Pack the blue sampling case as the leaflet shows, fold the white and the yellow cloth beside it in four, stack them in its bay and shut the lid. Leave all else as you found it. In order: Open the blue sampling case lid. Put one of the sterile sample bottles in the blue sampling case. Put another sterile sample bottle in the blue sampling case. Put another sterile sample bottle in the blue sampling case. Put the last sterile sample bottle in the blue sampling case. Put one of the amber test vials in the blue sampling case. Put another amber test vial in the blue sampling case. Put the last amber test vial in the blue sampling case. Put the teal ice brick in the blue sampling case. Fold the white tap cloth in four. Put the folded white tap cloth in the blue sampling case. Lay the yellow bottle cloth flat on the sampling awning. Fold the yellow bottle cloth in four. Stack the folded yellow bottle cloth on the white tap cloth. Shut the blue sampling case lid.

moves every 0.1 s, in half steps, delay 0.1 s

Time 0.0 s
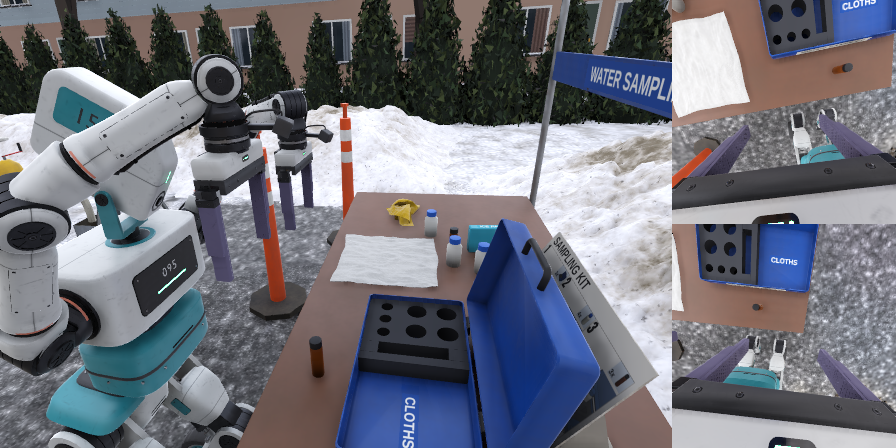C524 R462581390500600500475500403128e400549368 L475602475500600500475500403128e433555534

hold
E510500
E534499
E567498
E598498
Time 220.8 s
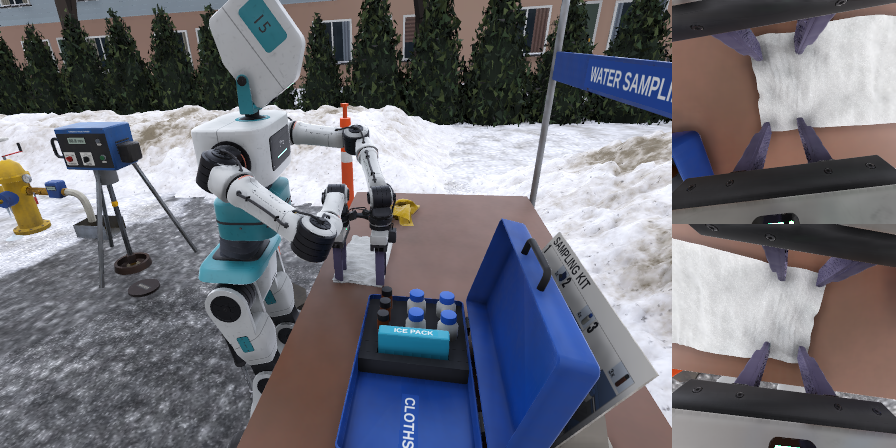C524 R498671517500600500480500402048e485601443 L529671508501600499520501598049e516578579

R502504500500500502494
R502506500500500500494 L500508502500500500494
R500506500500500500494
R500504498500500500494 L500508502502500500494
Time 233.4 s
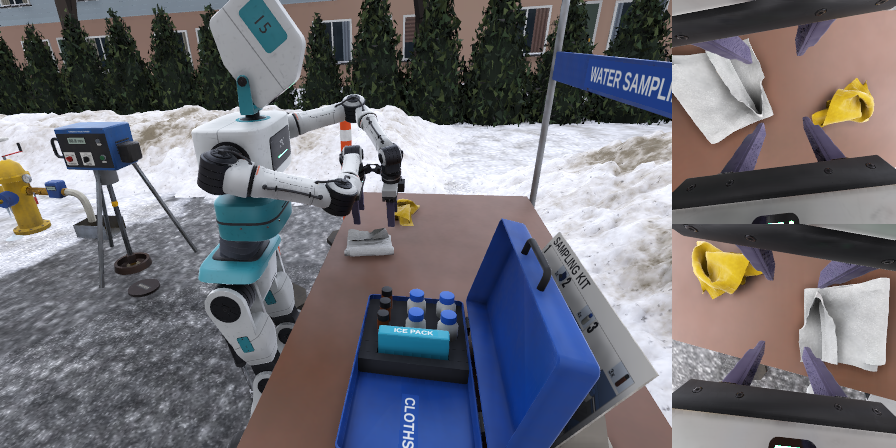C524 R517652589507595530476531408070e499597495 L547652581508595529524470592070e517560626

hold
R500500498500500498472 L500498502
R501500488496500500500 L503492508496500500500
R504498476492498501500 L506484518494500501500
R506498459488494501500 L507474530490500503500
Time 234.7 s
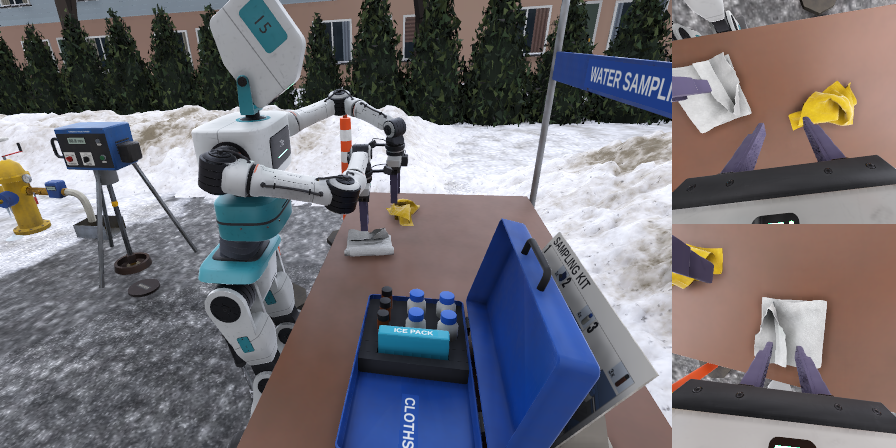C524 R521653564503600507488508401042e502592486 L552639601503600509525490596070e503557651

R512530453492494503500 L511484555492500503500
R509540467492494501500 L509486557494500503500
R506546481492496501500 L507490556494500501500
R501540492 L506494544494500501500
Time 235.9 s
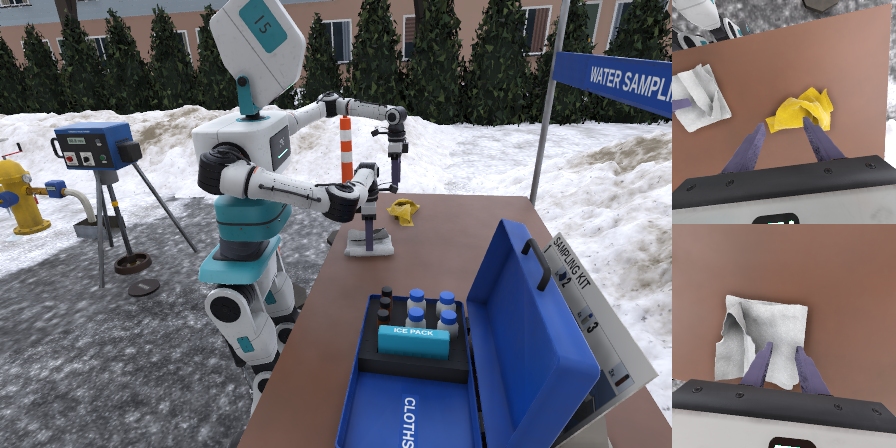C524 R524667553501600500494500400042e500596482 L556635620501600500525500597070e493561662

R500514502
hold
R500502500
hold
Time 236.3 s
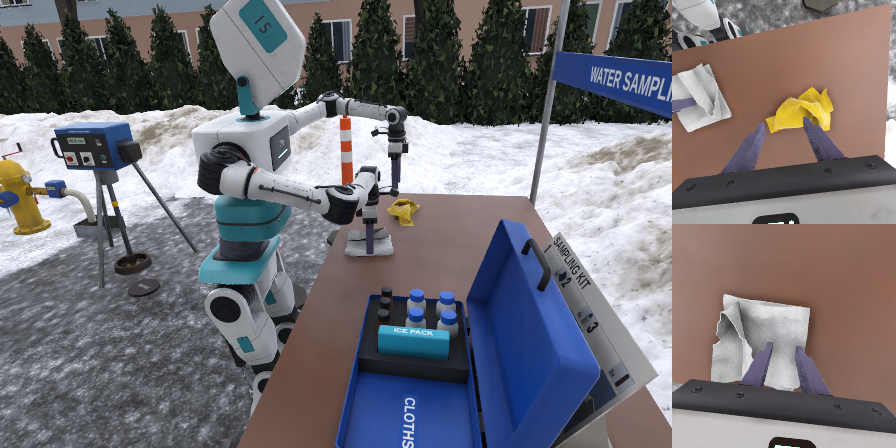C524 R524669553500600500495500400042e500597482 L556635620501600500525500597070e493561662

hold
R500502500
R500504500
R500506500
R500506500
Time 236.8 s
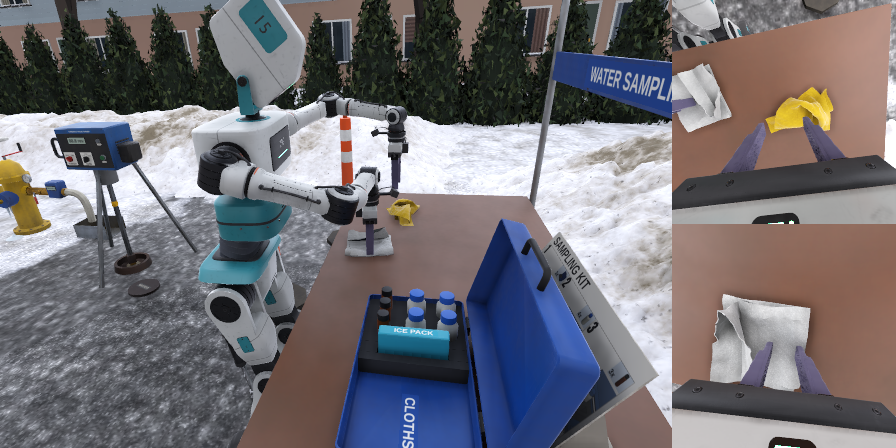C524 R524670553500600500495500400042e500597482 L556635620501600500525500597070e493561662

R500506500
hold
R498506500
hold
R500506500
hold
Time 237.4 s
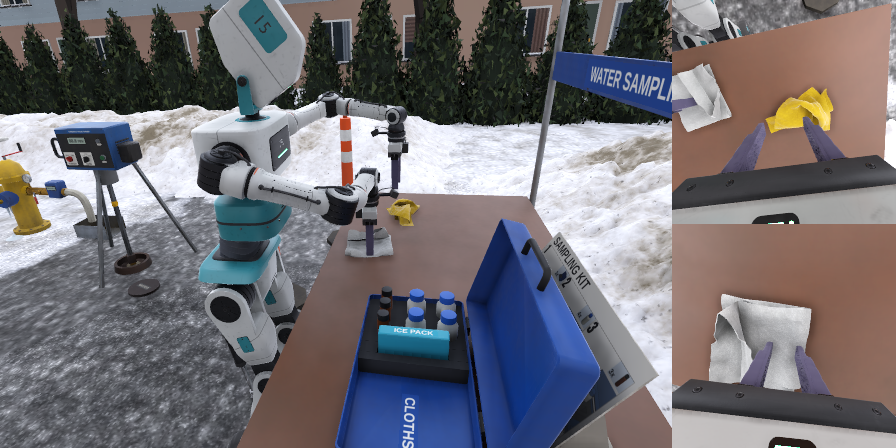C524 R524671553500600500495500400042e500598482 L556635620501600500525500597070e493561662

R500508500
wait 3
R498506500500500500494
hold
R500508500
hold
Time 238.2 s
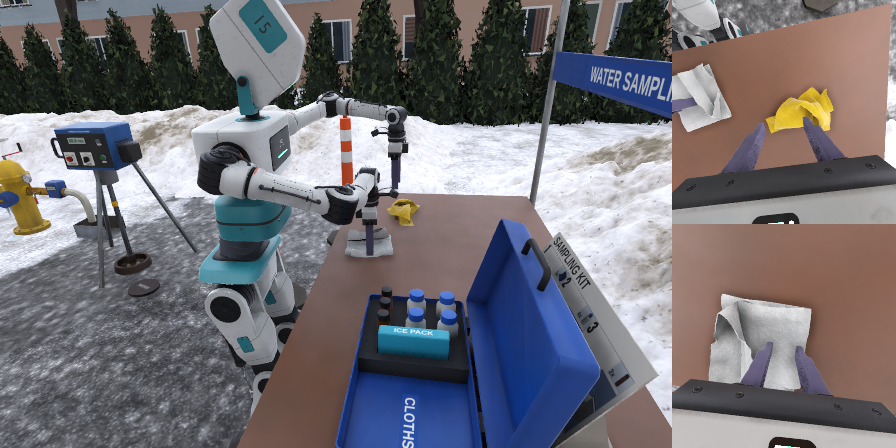C524 R524671553500600500495500400037e500598482 L556635620501600500525500597070e493561662

R500506500500500500494
hold
R500508500500500500494
hold
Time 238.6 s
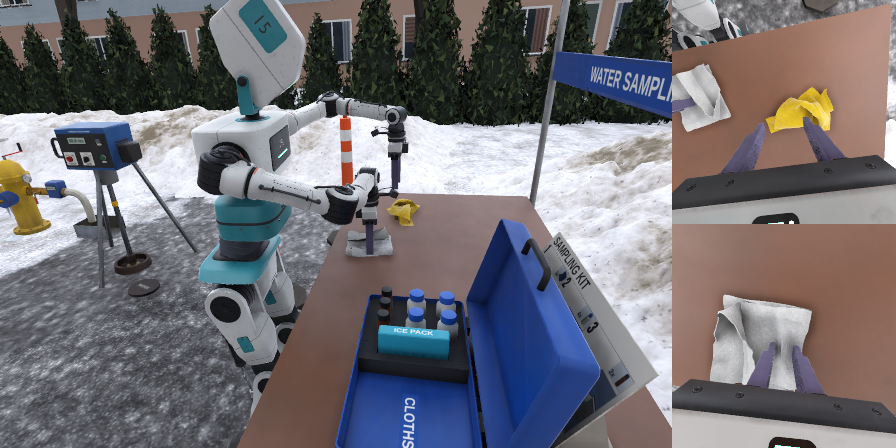C524 R524671553500600500495500400025e500598482 L556635620501600500525500597070e493561662

R500506500502500502494
hold
R500506500500500500494
hold
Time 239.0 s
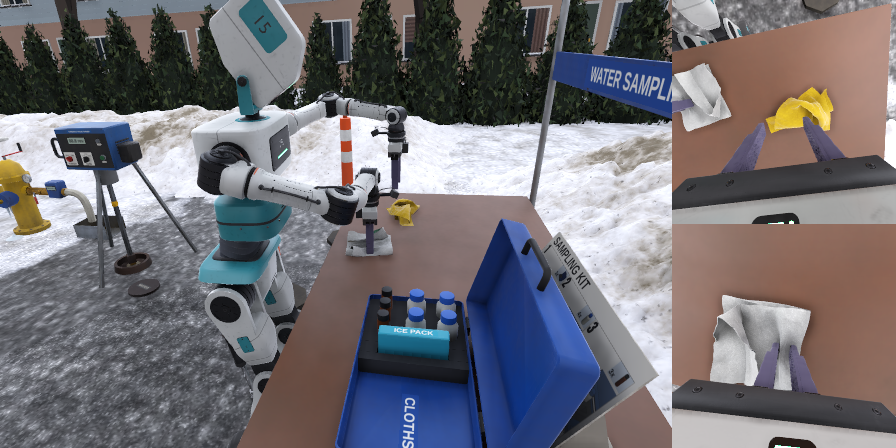C524 R524670553500600500495500400015e500598482 L556635620501600500525500597070e493561662

R498508500500500500495
hold
R500508500500500500497
R500506500
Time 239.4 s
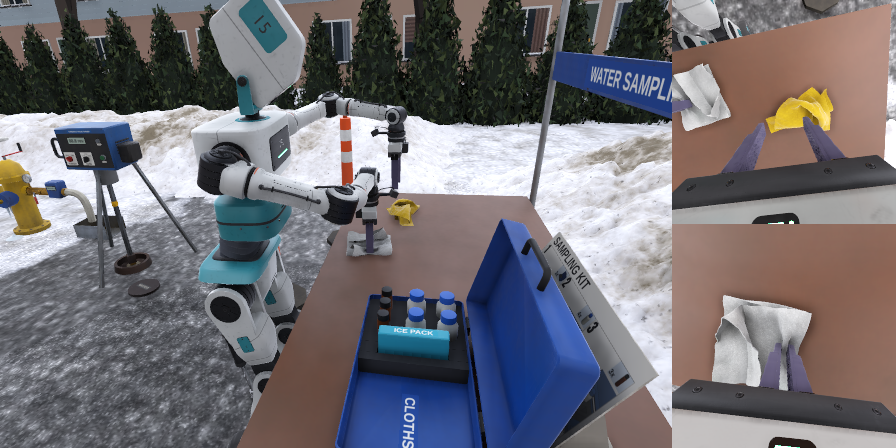C524 R524670553500600500495500400009e500598482 L556635620501600500525500597070e493561662

R498506500500500502497
hold
R500508500502500500497
R500508500502500500504
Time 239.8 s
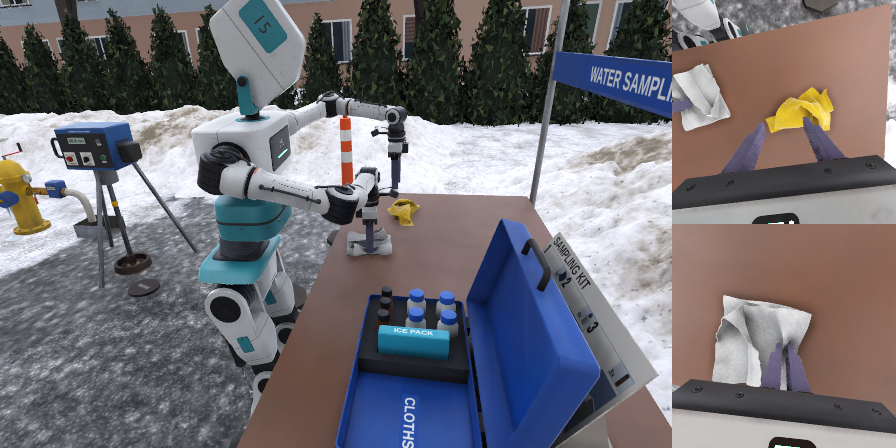C524 R524670553500600500495500400008e500597482 L556635620501600500525500597070e493561662

R498506500
hold
hold
hold
R500508500
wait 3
R498496502
R498484504
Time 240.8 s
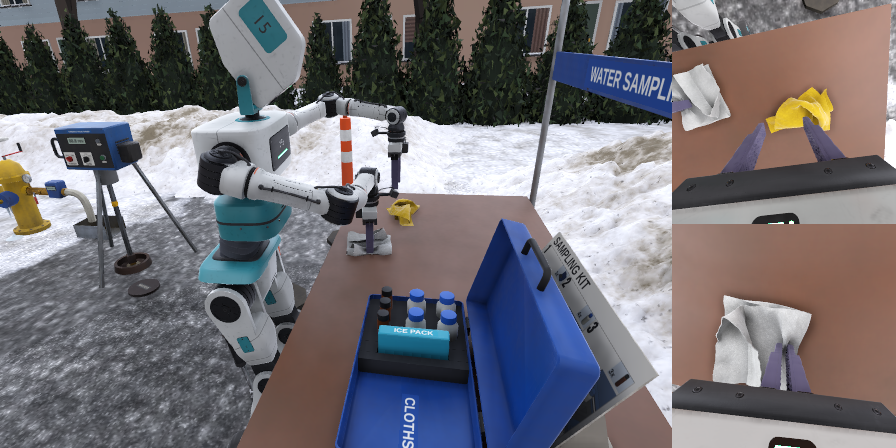C524 R524670553500600500495500400008e500598482 L556635620501600500525500597070e493561662

R501474506498502500500
R499468508
R499466508
R501466510
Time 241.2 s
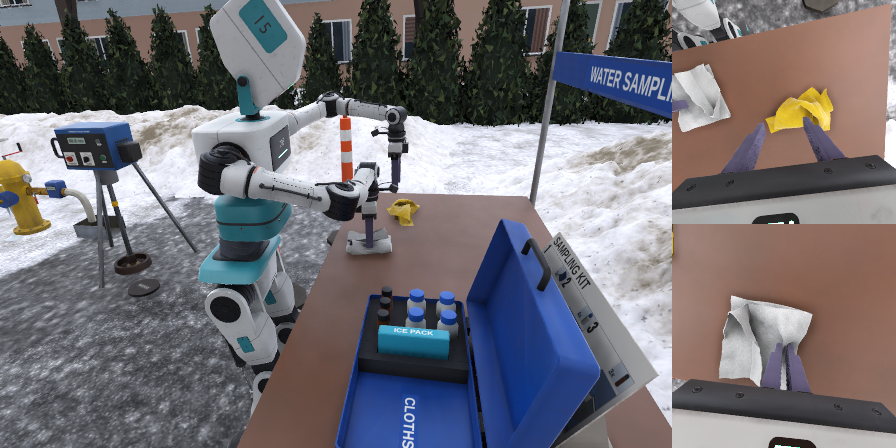C524 R524665555500600500494500400008e501595483 L556635620501600500525500597070e493561662

R501470510500500502500
R501476510
R501486506
hold
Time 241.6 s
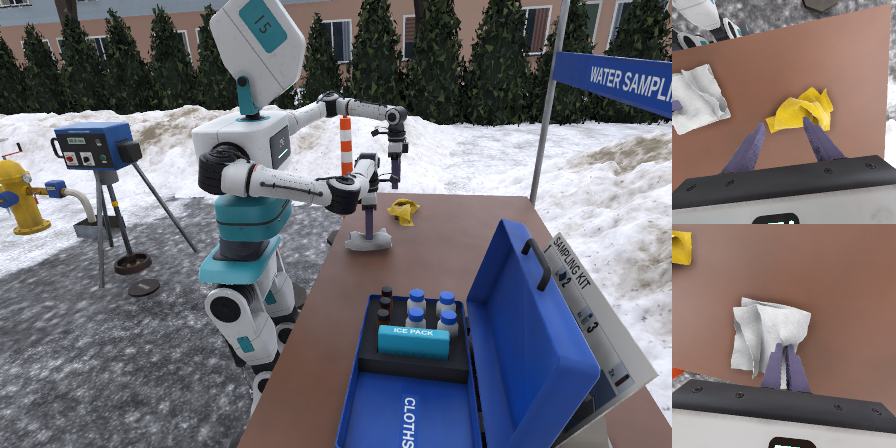C524 R524659557499600500494500400008e502592485 L556635620501600500525500597070e493561662

hold
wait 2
R501492506
R501482512
R502470518
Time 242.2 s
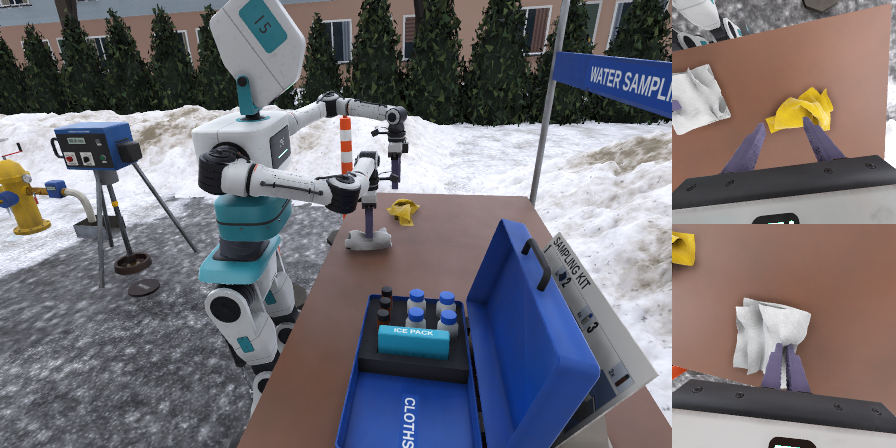C524 R524657557499600500494500400008e502591486 L556635620501600500525500597070e493561662

R502462522
R502452520500500498500
R501446516
R501442508
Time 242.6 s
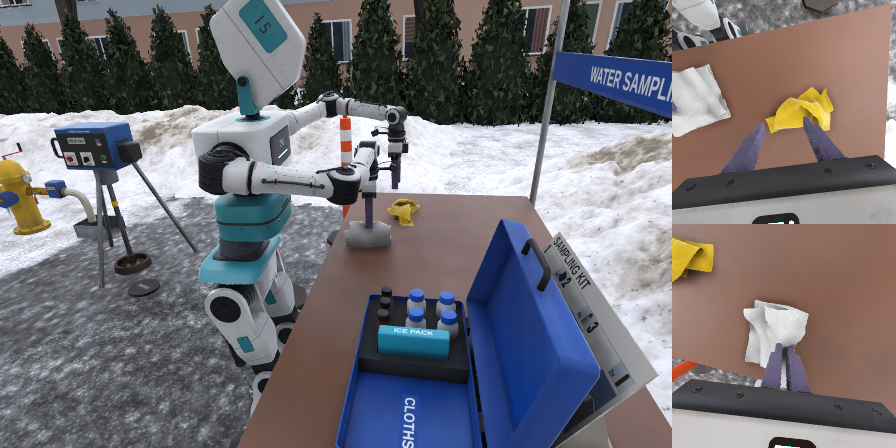C524 R524649562500600500494500400008e503586490 L556635620501600500525500597070e493561662

R500442500
R502442496
R502442496
R501442492e503452494
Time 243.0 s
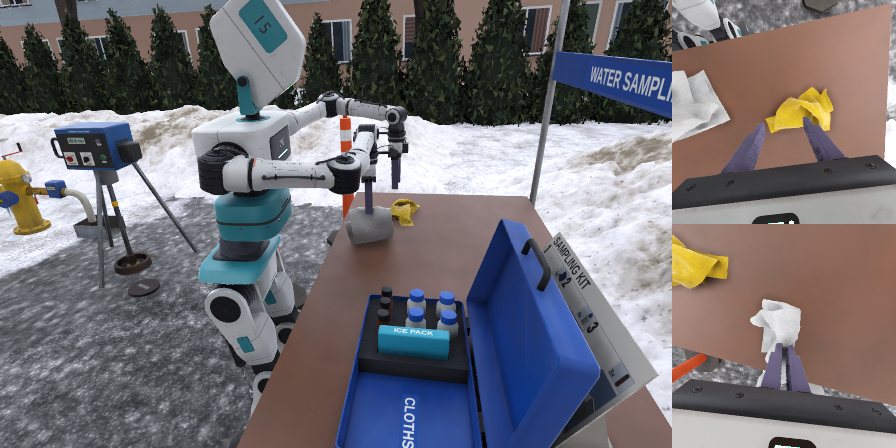C524 R524636562500600500494500400008e503579491 L556635620501600500525500597070e493561662

R501444488e501440486 Le502494498
R504448478500502500500e500444480
R505454467500504500500e499464472
R506462457500506502500e499478464
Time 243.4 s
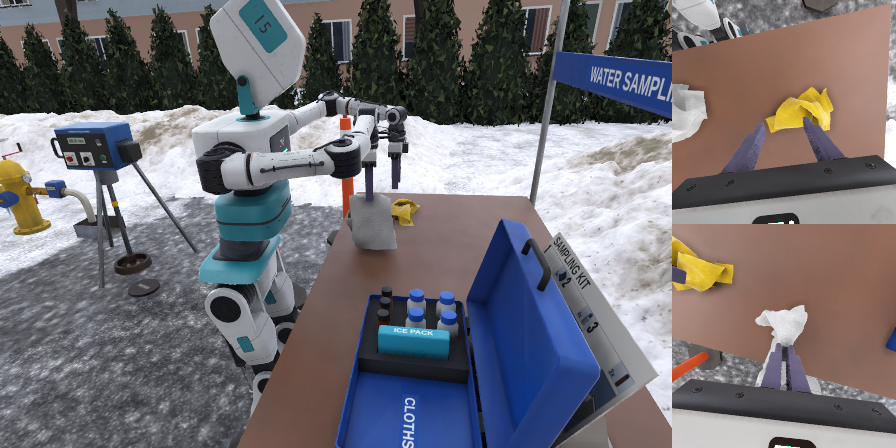C524 R525624559501600500494500400008e504568488 L556635620501600500525500597070e493560662

R506466451e496472454
R505472447500504500500e493466450
R505478447500504500500e491472451 L500500500
R505482449500504500500e492486455
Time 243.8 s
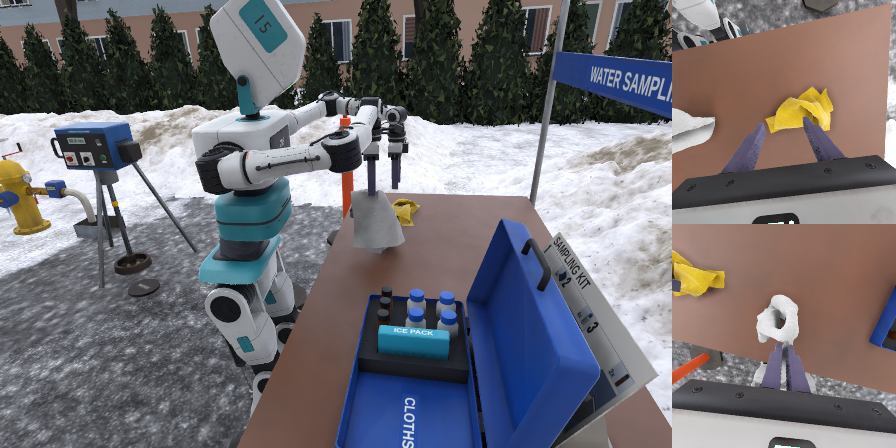C524 R526616549500600500490500400008e503562478 L556635620501600500525500597070e493560662

R504486453e495498464
R503490464498502500500
R502496476
R503498488
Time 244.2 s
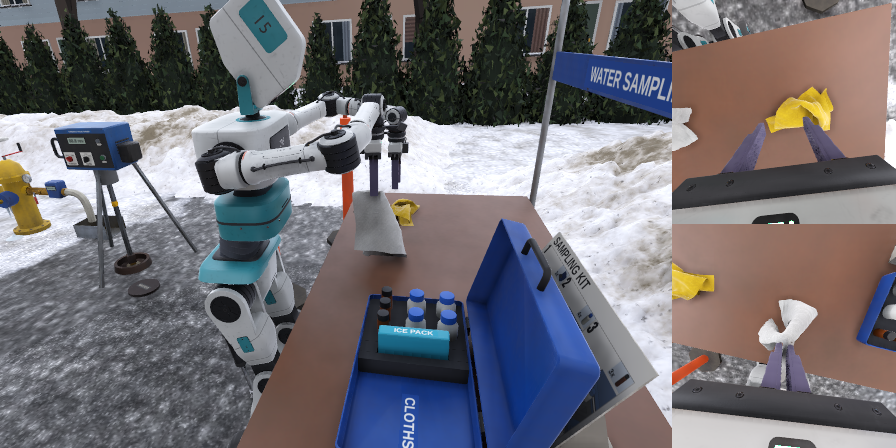C524 R527613539500600500488500401008e501560469 L556635620501600500525500597070e493560662

hold
hold
hold
hold
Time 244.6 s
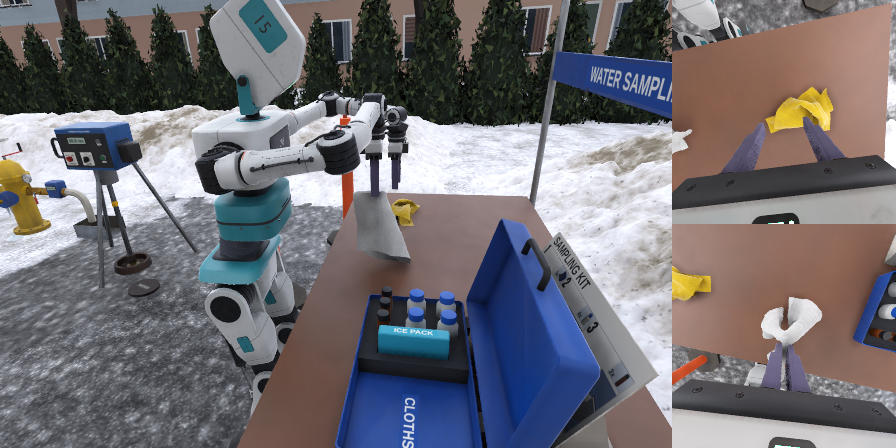C524 R527613537500600500488500401008e501560468 L556635620501600500525500597070e493560662

hold
hold
hold
hold
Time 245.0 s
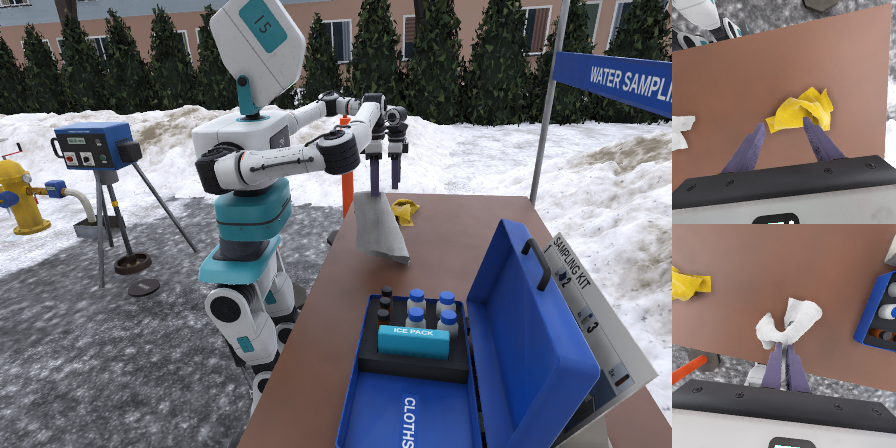C524 R527613537500600500488500401008e501560468 L556635620501600500525500597070e493560662

hold
hold
hold
hold
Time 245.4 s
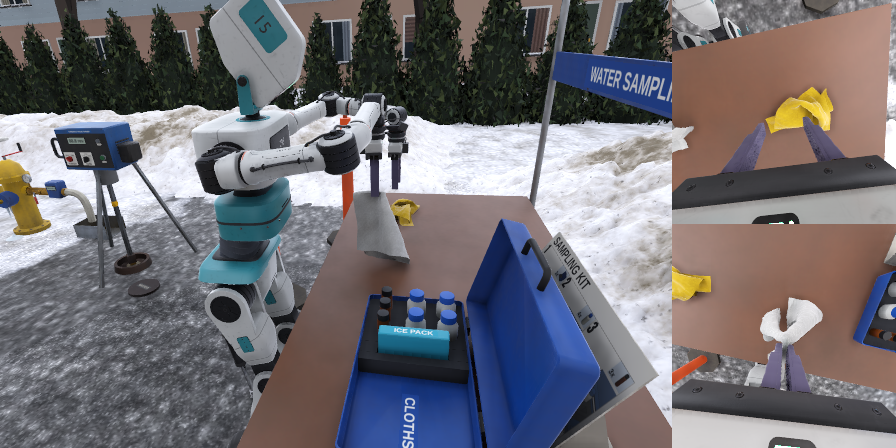C524 R527613537500600500488500401008e501560468 L556635620501600500525500597070e493560662

R494500501
R488502503500502500500
R482504506
R479504508
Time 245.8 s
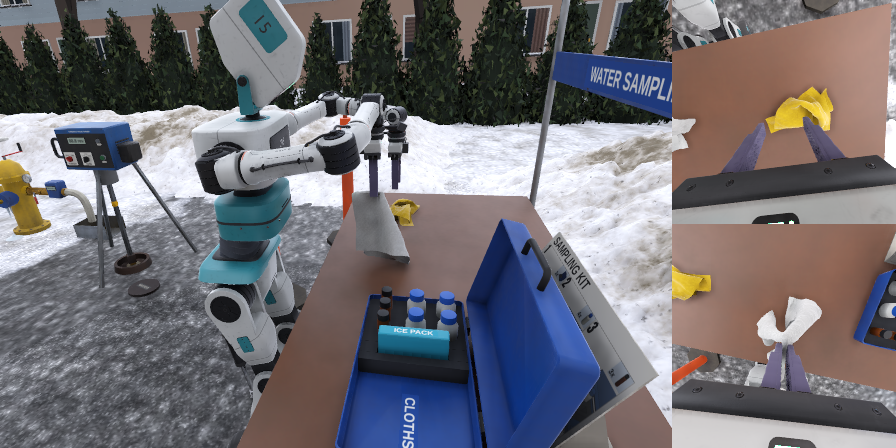C524 R526613538501600500487500401008e501560468 L556635620501600500525500597070e493560662

R475506508500502502500
R471510511500504502500
R469514511
R467516513500502500500
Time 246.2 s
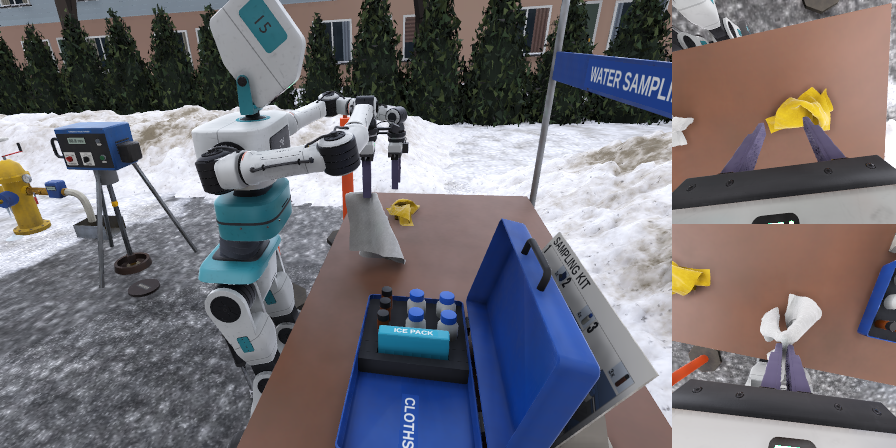C524 R521614539500600500486500401008e501561468 L556635620501600500525500597070e493560662

R473522513500504502500
R479530510500506502500
R491534507
R498536504
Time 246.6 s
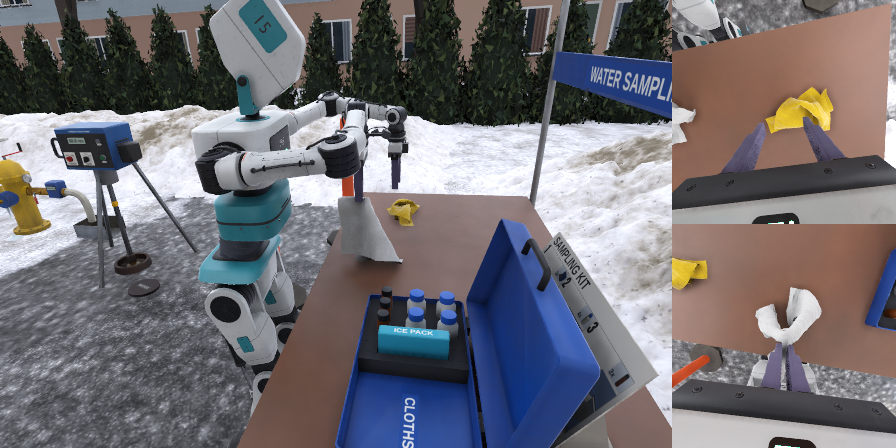C524 R515619542499600500482500402008e502563469 L556635620501600500525500597070e493560662

R502538504
R504540504
R506538503
R504538502
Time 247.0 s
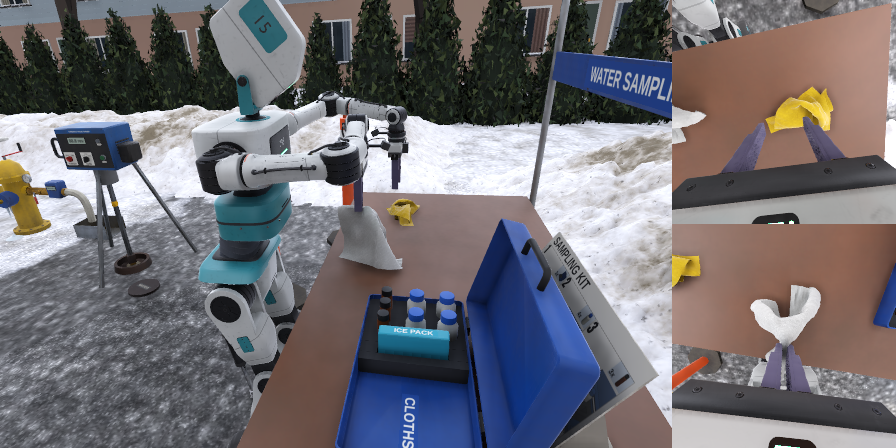C524 R515628543499600500482500402008e502568469 L556635620501600500525500597070e493560662

R504538500
R506538499
R508538497
R508536497
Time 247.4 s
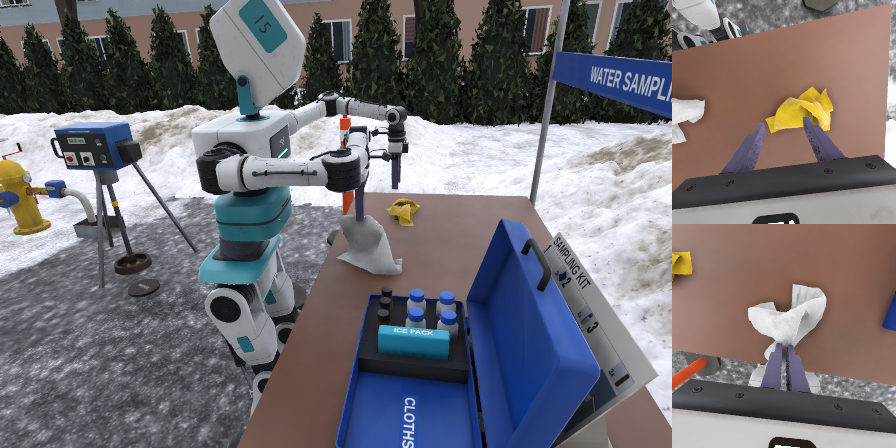C524 R516636543499600500482500402008e502572469 L556635620501600500525500597070e493560662

R508536497
R510536497
R510538497
R510538497
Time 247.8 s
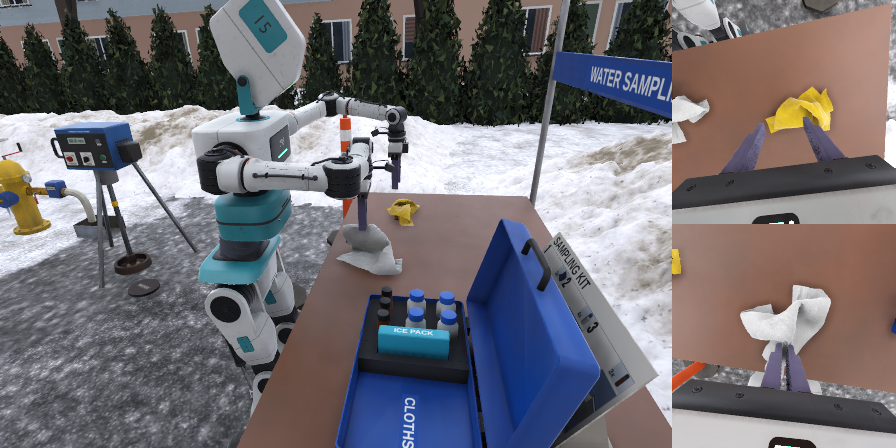C524 R518645543499600500482500402008e502576469 L556635620501600500525500597070e493560662

R512536497
R510536497
R512534497
R510532499
